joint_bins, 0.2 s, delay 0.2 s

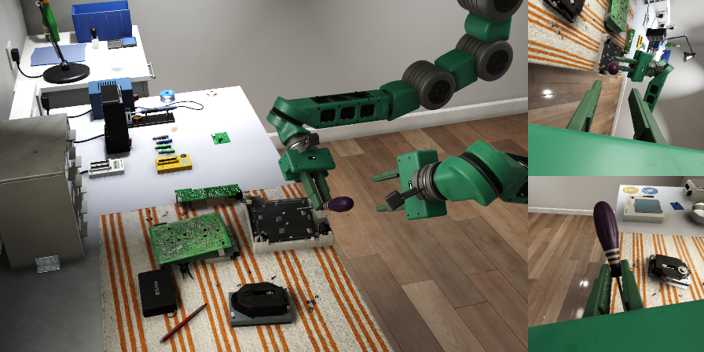R joints -8 -5 64 35 95 -110 116, 498 43 161, -9 86 -51, 95 22 21, 17. L joints 18 -42 84 73 100 -125 -128, 442 173 272, 31 -76 -57, -3 -61 79, 44. Torso joints 274. Camera 870 1030 893, -20 -83 -53, -97 25 -2

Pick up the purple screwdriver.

128 128 128 128 128 128 128 0 119 131 119 129 116 142 120 109 128
